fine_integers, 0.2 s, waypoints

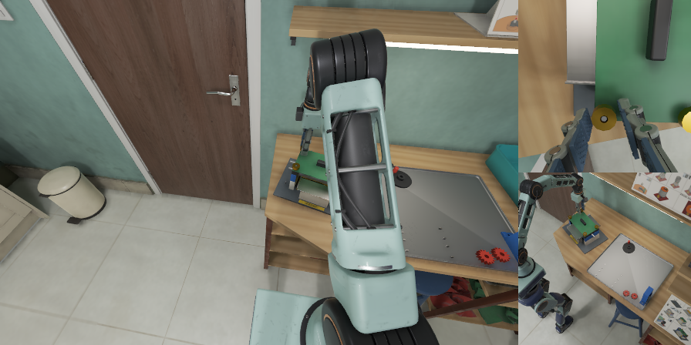R 629 59 156, 0 0 -100, -100 -4 0, 35. Base. Camera -4 146 737, 63 9 -77, 14 -99 0
62867,5917,15553,-22624,21795,11,3503,0,0,0

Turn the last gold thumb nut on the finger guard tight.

62900,5888,15607,-29779,9907,75,3506,1,46,0
